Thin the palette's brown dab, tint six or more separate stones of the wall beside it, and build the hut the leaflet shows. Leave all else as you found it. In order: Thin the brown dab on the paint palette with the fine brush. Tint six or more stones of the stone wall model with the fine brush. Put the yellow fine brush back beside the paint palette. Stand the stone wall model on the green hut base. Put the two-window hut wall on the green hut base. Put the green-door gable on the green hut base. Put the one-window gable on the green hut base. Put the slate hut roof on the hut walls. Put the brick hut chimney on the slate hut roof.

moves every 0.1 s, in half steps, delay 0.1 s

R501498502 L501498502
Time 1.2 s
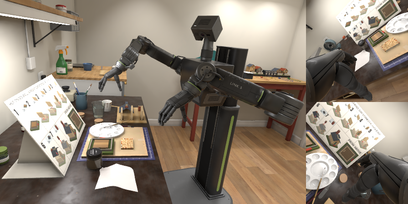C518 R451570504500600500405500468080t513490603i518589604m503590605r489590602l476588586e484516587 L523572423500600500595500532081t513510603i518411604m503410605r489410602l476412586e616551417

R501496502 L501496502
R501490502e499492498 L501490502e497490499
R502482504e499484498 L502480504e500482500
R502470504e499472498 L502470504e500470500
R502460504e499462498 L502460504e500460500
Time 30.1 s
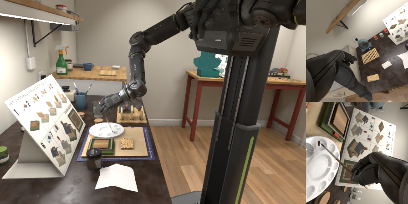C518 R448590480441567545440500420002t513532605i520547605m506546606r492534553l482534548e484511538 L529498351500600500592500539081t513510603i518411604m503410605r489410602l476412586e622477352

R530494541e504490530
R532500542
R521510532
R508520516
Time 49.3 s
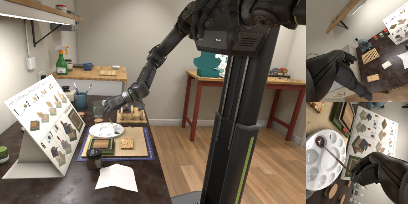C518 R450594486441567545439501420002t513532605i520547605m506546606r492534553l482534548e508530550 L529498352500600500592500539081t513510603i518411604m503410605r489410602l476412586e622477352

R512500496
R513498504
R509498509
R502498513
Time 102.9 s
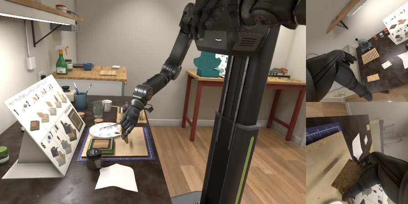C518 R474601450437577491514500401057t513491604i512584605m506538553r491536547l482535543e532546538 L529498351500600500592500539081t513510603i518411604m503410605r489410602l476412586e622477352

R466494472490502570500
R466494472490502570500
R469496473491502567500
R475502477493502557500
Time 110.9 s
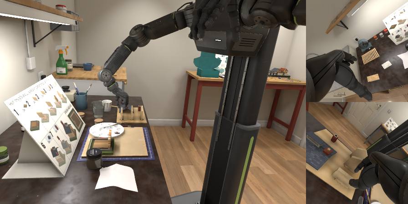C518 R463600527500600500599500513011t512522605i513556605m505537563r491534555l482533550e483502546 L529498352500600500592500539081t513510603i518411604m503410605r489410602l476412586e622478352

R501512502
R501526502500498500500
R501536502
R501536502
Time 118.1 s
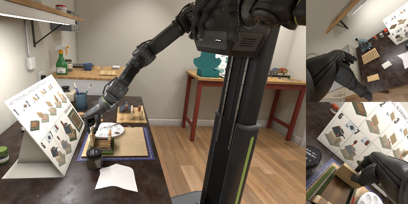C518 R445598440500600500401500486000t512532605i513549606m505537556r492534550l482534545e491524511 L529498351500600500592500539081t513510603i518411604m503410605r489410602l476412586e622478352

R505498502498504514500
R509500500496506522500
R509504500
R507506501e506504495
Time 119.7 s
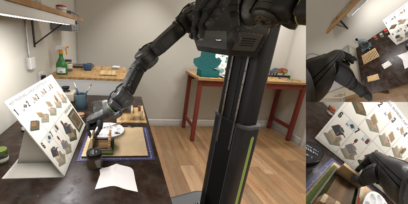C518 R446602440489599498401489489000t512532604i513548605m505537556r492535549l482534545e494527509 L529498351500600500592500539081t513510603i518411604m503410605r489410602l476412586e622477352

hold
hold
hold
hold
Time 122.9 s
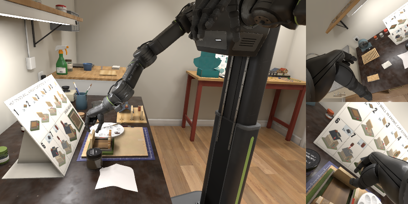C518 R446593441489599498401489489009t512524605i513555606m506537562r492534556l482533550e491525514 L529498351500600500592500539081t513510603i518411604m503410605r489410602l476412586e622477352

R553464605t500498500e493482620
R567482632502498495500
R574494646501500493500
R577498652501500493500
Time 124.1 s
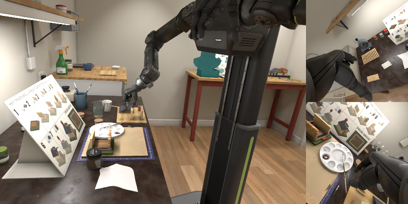C518 R479588506497600499401497487011t513522605i513556606m506537562r492534556l483532550e506505574 L529498352500600500592500539081t513510603i518411604m503410605r489410602l476412586e622477352

R575502644502500495500
R568504631502500495500
R553512601
R532524564
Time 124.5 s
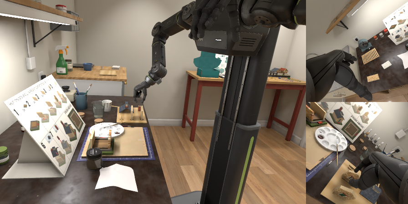C518 R489589527499600499401499487011t513522605i513556606m506537562r492534556l483532550e513492584 L529498352500600500592500539081t513510603i518411604m503410605r489410602l476412586e622477352

R517528534501500497500
hold
R504510504
hold
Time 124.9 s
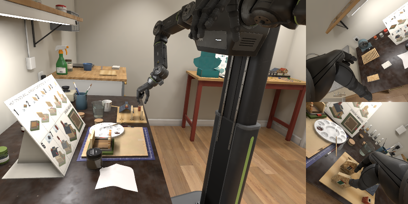C518 R491592531500600500401500487011t513522605i513556606m506537562r492534556l483532550e514492584 L529498352500600500592500539081t513510603i518411604m503410605r489410602l476412586e622477352

hold
hold
R502510499
R502520499
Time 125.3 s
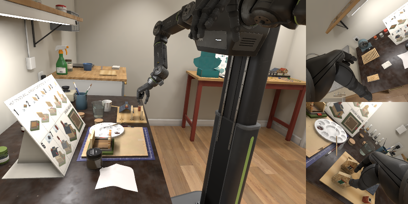C518 R491593531500600500401500487011t513522605i513556606m506537562r492534556l483532550e514492584 L529498352500600500592500539081t513510603i518411604m503410605r489410602l476412586e622477352

R500530500501498502500
R500534500
R500534500
R503530501500500500500
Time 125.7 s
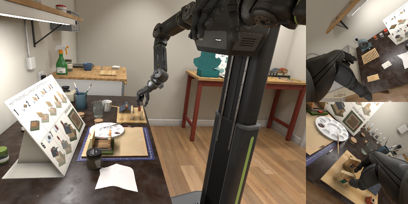C518 R491598531500600500401500486011t513522605i513556606m506537562r492534556l483532550e514497583 L529498352500600500592500539081t513510603i518411604m503410605r489410602l476412586e622477352

R503520501
hold
hold
Rt500504500i500496500
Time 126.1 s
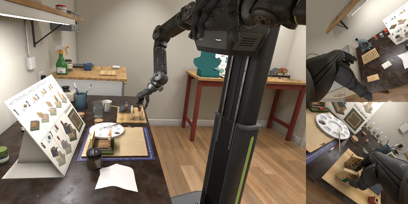C518 R491601531500600500401500486011t513522605i513556606m506537562r492534556l483532550e514498582 L529498352500600500592500539081t513510603i518411604m503410605r489410602l476412586e622477352

Rt500506500i500494500
Rt500506500i500494500
Rt500505500i501494500
Rt500505500i501494500
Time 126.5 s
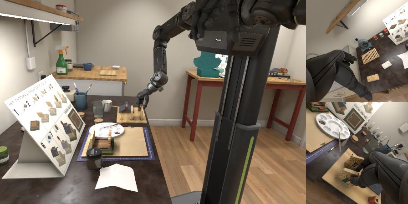C518 R491601531500600500401500486002t513528605i513549606m506537562r492534556l483532550e514498582 L529498352500600500592500539081t513510603i518411604m503410605r489410602l476412586e622477352

Rt500505500i501494500
Rt500503499i500496499
Rt501507497i501493497m500500498r500500498l500500498
Rm500500497
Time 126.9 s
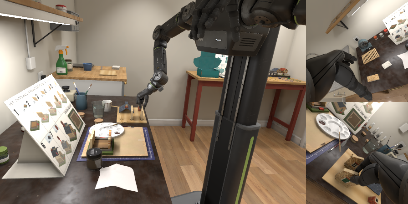C518 R491600531500600500401500486000t512529605i513547606m506537562r492534556l483532550e514498582 L529498352500600500592500539081t513510603i518411604m503410605r489410602l476412586e622477352

Rt501509497i502491497r500500497l500500498
Rm500500497l500500498
hold
Rm500500497r500500498l500501498
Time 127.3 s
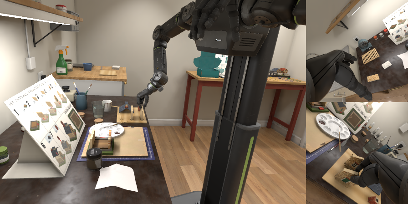C518 R491601531500600500401500486000t513530604i514547606m506537558r492534552l482533548e514498582 L529498352500600500592500539081t513510603i518411604m503410605r489410602l476412586e622477352

hold
hold
R501482502t501508498r500501499l500501499
R501460502
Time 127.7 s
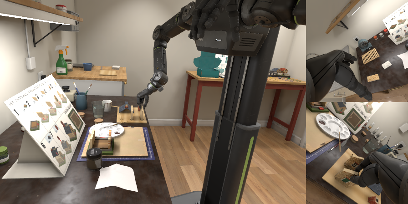C518 R491600531500600500401500486000t513530605i514547606m506537556r492534551l482534546e514498582 L529498352500600500592500539081t513510603i518411604m503410605r489410602l476412586e622477352

R501428502
R502406499
R495394487501492502500
R487398471499482503500
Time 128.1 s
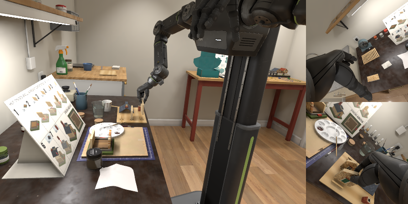C518 R491588531500600500401500486000t513530605i514546606m506537556r492535550l482534545e515489586 L529498352500600500592500539081t513510603i518411604m503410605r489410602l476412586e622477352

R472422436500464504500
R458452403499444507500
R445478373500430509500
R438490359500420509500e452556459
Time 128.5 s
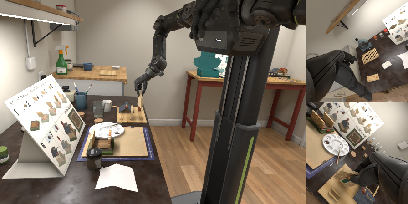C518 R487578521498600500406498467000t513530605i514546606m506537556r492535550l482534545e514485586 L529498352500600500592500539081t513510603i518411604m503410605r489410602l476412586e622477352

R435494354503416510500e440558447
R432496351503414510500
R432496348504414512500
R432496348504414512500
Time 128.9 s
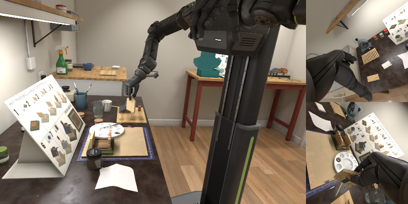C518 R475578495493600500434495425000t513530605i514546606m506537556r492535550l482534545e503496576 L529498352500600500592500539081t513510603i518411604m503410605r489410602l476412586e622477352

R434494347504414512500
R434494347505416511500e383488366
R435494349505416511500e375454341
R437494357508420512500
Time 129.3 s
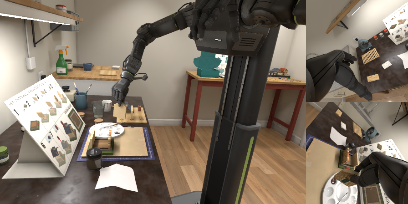C518 R465579470488599498475496403000t513530605i514546606m506537556r492535550l482534545e486497556 L529498352500600500592500539081t513510603i518411604m503410605r489410602l476412586e622477352

R445494387507436510500
R453494416505452511500t502509498r499500499e431402333
R457494441505466511500e464448384
R469502460505476509500e489502438
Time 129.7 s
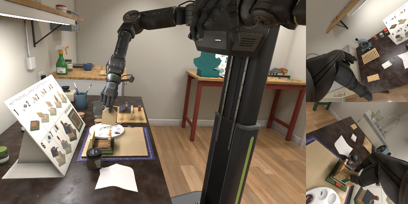C518 R458579454484599498507499400000t513530605i514547606m506537556r491535550l482534545e473484530 L529498351500600500592500539081t513510603i518411604m503410605r489410602l476412586e622477352

R484516477e504542482
R497520490500492500500e508548498
R501516497
hold
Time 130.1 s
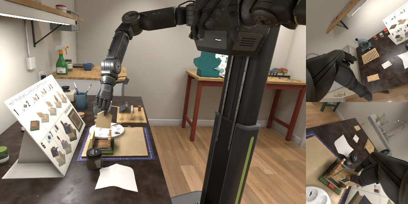C518 R455581451483599498513500401000t513530605i514547606m506537556r491535550l482534545e474489528 L529498352500600500592500539081t513510603i518411604m503410605r489410602l476412586e622477352

hold
hold
hold
R502498504
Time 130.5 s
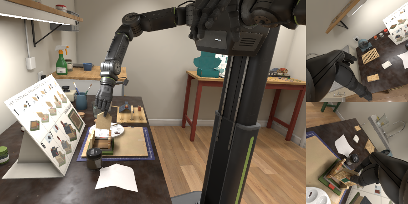C518 R455581450483599497514500401000t513530605i514547606m506537556r491535550l482534545e474490528 L529498351500600500592500539081t513510603i518411604m503410605r489410602l476412586e622477352

R501498506497504504500e498490501
R501496506493510508500e500496509
R501498506493510508500e502502513
R502502504494508505500e504512507
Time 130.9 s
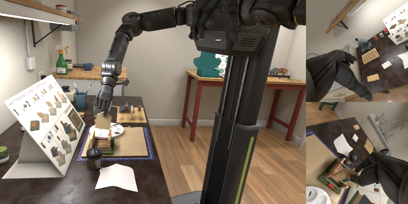C518 R455581451480598496510498401000t513530605i514547606m506537556r491535550l482534545e474489529 L529498351500600500592500539081t513510603i518411604m503410605r489410602l476412586e622477352

R504508504
R508512503
R508512503
R507512501499500498500
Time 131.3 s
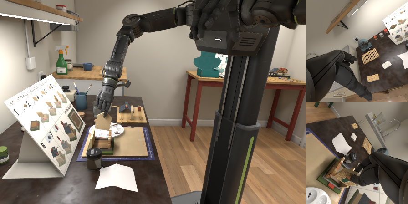C518 R455583451479598495508497400000t513530605i514547606m506537556r491535550l482534545e475491530 L529498352500600500592500539081t513510603i518411604m503410605r489410602l476412586e622477352

R499512503501500497500
R493512499502502495500e500512487
R489512501504502489500e513540507
R492510502502500486500
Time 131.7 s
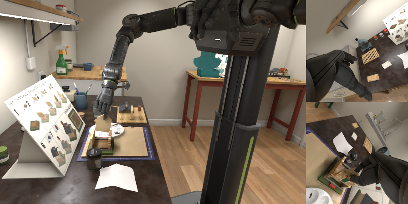C518 R455585451482598496507498400000t513530605i514547606m506537556r491535550l482534545e475493529 L529498351500600500592500539081t513510603i518411604m503410605r489410602l476412586e622477352

R493508504501498484500
R493508504499498485500
R492510502500498487500
R494512501501500488500
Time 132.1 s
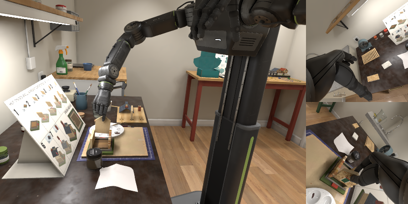C518 R453587451490599497508498400000t513530605i514547606m506537556r491535550l482534545e478500530 L529498352500600500592500539081t513510603i518411604m503410605r489410602l476412586e622477352

R496512500500500491500
R496512502501500493500
R496512502500500496500
R499514503
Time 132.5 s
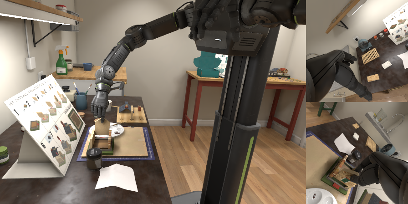C518 R452589451495600497508498400000t513530605i514547606m506537556r491535550l482534545e479504529 L529498351500600500592500539081t513510603i518411604m503410605r489410602l476412586e622477352

R501514502
R501512502
R501510502
hold
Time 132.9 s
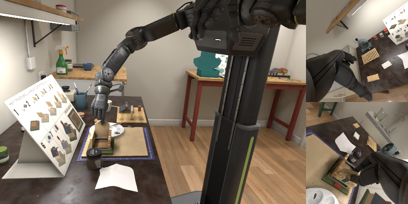C518 R452591451495600497508498400000t513530605i514547606m506537556r491535550l482534545e480506528 L529498351500600500592500539081t513510603i518411604m503410605r489410602l476412586e622477352

hold
hold
hold
R501500502499500498500
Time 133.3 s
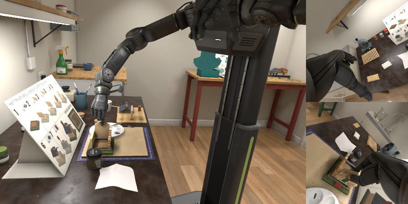C518 R452592451495600497508498400000t513530605i514547606m506537556r491535550l482534545e480506528 L529498351500600500592500539081t513510603i518411604m503410605r489410602l476412586e622477352

R501504502498500496500
R501508502
R503512501
R503514501499498498500
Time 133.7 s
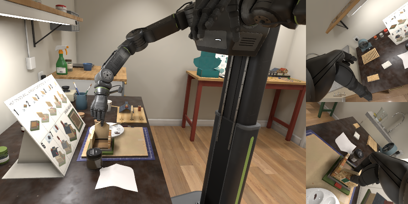C518 R452593451497600497508497400000t513530605i514547606m506537556r491535550l482534545e481508528 L529498351500600500592500539081t513510603i518411604m503410605r489410602l476412586e622477352

R501514502
R501514502
R501514502
R501512502
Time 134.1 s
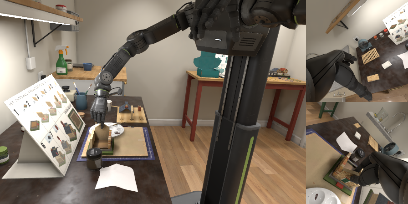C518 R452596450498600497509497400000t513530605i514547606m506537556r491535550l482534545e482511526 L529498351500600500592500539081t513510603i518411604m503410605r489410602l476412586e622477352

hold
hold
R501498502
R504498503
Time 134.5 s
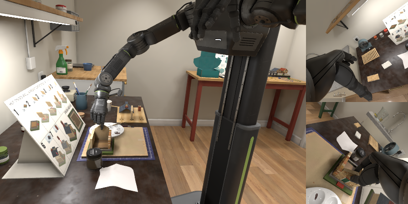C518 R452596450497600497509497400000t513530605i514547606m506537556r491535550l482534545e482511526 L529498351500600500592500539081t513510603i518411604m503410605r489410602l476412586e622477352

hold
hold
hold
hold
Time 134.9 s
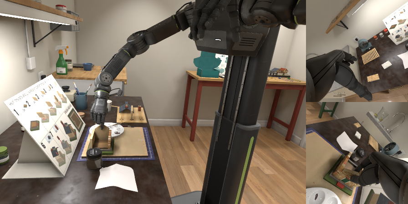C518 R452596450497600497509497400000t513530605i514547606m506537556r491535550l482534545e482511526 L529498351500600500592500539081t513510603i518411604m503410605r489410602l476412586e622477352

hold
R501500502
hold
hold
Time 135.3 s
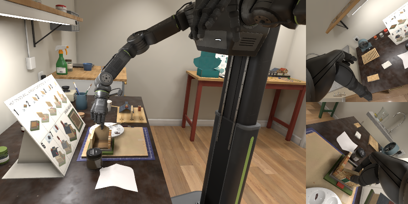C518 R452596450497600497509497400000t513530605i514547606m506537556r491535550l482534545e482511526 L529498351500600500592500539081t513510603i518411604m503410605r489410602l476412586e622477352

hold
hold
Rt502505499i500495499
Rt500501500i500499500
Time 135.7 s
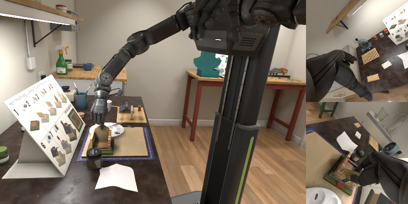C518 R452596450497600497509497400000t513530605i514547606m506537556r491535550l482534545e482511526 L529498351500600500592500539081t513510603i518411604m503410605r489410602l476412586e622477352

Rt500499500i500501500
Rt500498500
Rt500498499i500502499
Rt500497500i500503500
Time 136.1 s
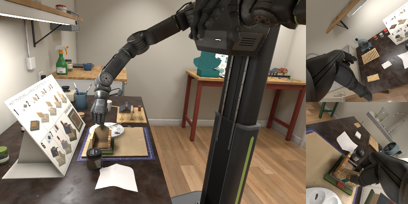C518 R452596450498600497509497400002t513528605i514549606m506537556r491535550l482534545e482511526 L529498351500600500592500539081t513510603i518411604m503410605r489410602l476412586e622477352

Rt500494500i499507500m500500502r500500502l500500501
Rt500496500i499506500r500498503
Ri499503499l500500501
Rm500500502r500499503l500500501
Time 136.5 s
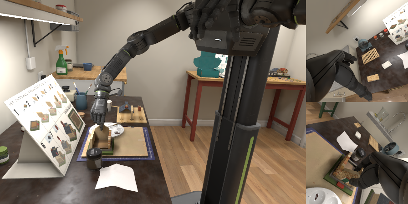C518 R452596450497600497509497400009t513524605i513555606m506537558r491533552l482534546e482511526 L529498351500600500592500539081t513510603i518411604m503410605r489410602l476412586e622477352

Rl500500501
Rm500500502l500500501
Rm500500502r500500501l500500501
Rr500501501l500500501
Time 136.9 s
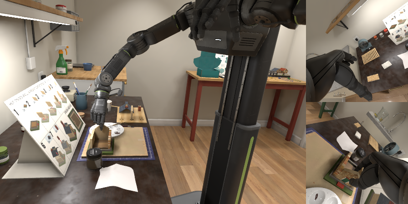C518 R452596450497600497509497400009t513524605i513555605m506537560r491533554l481534547e482511526 L529498351500600500592500539081t513510603i518411604m503410605r489410602l476412586e622477352

Rm500500502l500500501
hold
Rr500500501
hold
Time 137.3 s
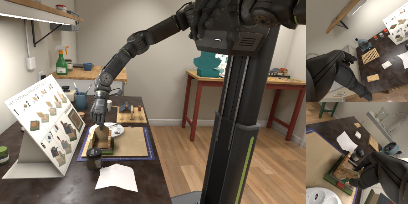C518 R452596450497600497509497400009t513524605i513555605m506537562r491534555l481534548e482511526 L529498351500600500592500539081t513510603i518411604m503410605r489410602l476412586e622477352

hold
R502480504
R503462505t500499500i500501500l501499502
R506442517500494500500
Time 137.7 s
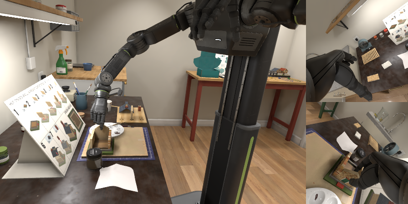C518 R452594451497600497509497400010t513523605i513555605m506537562r491534556l481534549e481510527 L529498351500600500592500539081t513510603i518411604m503410605r489410602l476412586e622477352

R512436532500482500500l501499501
R523450569502462499500
R533470602503440501500
R542486629503426501500e517490574
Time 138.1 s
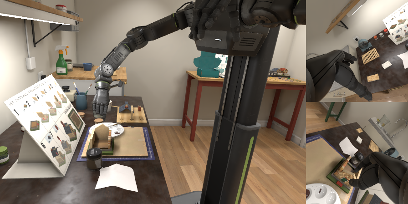C518 R455586459497600497525498403011t513523605i513556605m506537562r491534556l482533550e481505536 L529498351500600500592500539081t513510603i518411604m503410605r489410602l476412586e622477352

R547494642500416500500e519488569
R550498647502412499500
R551498649502412499500
R551500649504412498500
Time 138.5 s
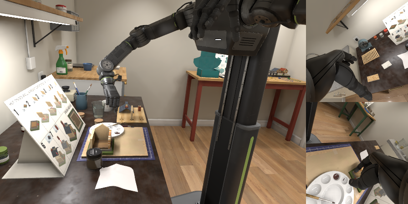C518 R462586481497600497565500424011t513523605i513556605m506537562r491534556l482533550e484502548 L529498352500600500592500539081t513510603i518411604m503410605r489410602l476412586e622477352

R549498650504412498500
R549500650504410498500
R549498650504410498500e516474546
R549500650505412497500e513466543
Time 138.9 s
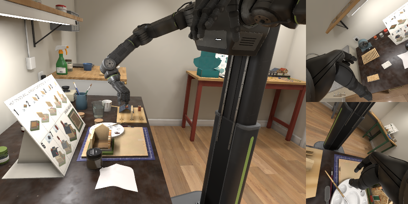C518 R469586504498600497593501462011t513523605i513556605m506537562r491534556l482533550e487499556 L529498352500600500592500539081t513510603i518411604m503410605r489410602l476412586e622477352

R549502646505416497500e507458537
R544512628505426497500e505464527
R536524603505438497500e506480517
R523534569504460498500
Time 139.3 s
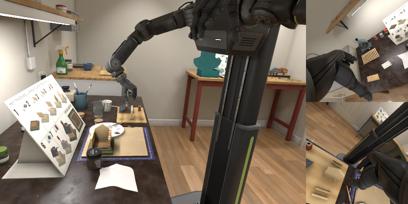C518 R476587525499600499600501503011t513523605i513556605m506537562r491534556l482533550e489494562 L529498352500600500592500539081t513510603i518411604m503410605r489410602l476412586e622477352

R514540538
R508532516502490499500
R503518505
hold
